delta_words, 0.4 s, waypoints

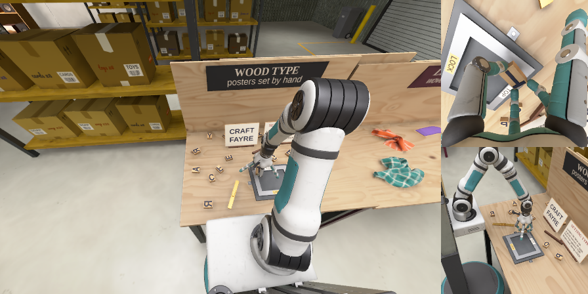R 231 756 459, -1 100 0, 19 0 98, 51, tips 0 -33 147, 107 -34 135, 20 27 147, -19 28 147, -103 -34 138. Base. Camera 835, 0 77 64, 100 0 0

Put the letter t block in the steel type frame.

R right 19 down 10 near 3 ccw 15 close 15t500504498i500500500m498497499r503497499l501500500 B500500500
